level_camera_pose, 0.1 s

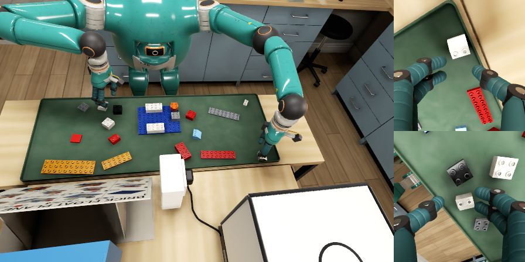R -242 710 584, 1 100 0, -37 0 -93, 41, tips 0 -30 146, 12 29 147, -12 29 147. L 323 711 410, 0 100 0, -38 0 -93, 34, tips 0 26 145, 12 -25 147, -12 -26 147. Base. Camera 778, 10 83 54, 99 -12 0
R440678396501600500463500407041t500500500i500500500m500500500 L581678353500600500462500407034t500500500i500500500m500500500 B500500500

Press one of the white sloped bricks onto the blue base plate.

R432678395500600501480501402041 L585678351500600501477501403034
